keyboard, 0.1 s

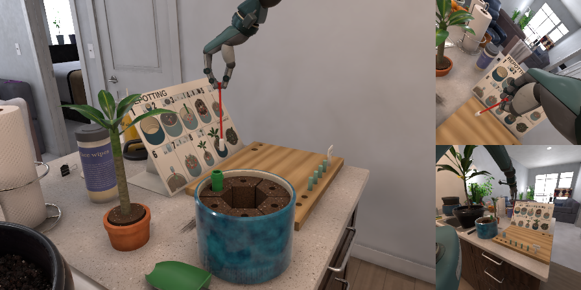R 1 138 789, 0 100 1, -89 -1 46, 4, tips 15 36 124, 24 54 125, 6 56 125. Base. Camera 1358, -1 36 93, 100 3 0

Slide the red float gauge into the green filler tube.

> a3 r5 s19 q2 x4 middle 0 -1 0
